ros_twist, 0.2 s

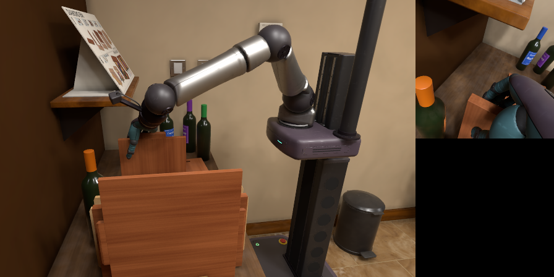R 684 174 294, 37 0 -93, 8 -100 3, 31, tips 15 24 124, 21 70 126, 4 70 125, -12 71 122, -28 72 109. Base. Camera 584 945 631, -17 -92 -37, -99 17 2

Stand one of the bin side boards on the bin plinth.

twist: {linear: {x: -0.060, y: 0.006, z: 0.011}, angular: {x: 0.01, y: 0.38, z: 0.00}}
gripper: {position: 0.031}
thumb: {thumb_x: 0.000, thumb_y: 0.000, thumb_z: 0.000}
index: {index_x: 0.000, index_y: 0.000, index_z: 0.000}
middle: {middle_x: 0.000, middle_y: 0.000, middle_z: 0.000}
ring: {ring_x: 0.000, ring_y: 0.000, ring_z: 0.000}
little: {little_x: 0.000, little_y: 0.000, little_z: 0.000}
cmd_vel: {linear: {x: 0.000, y: 0.000}, angular: {z: 0.00}}
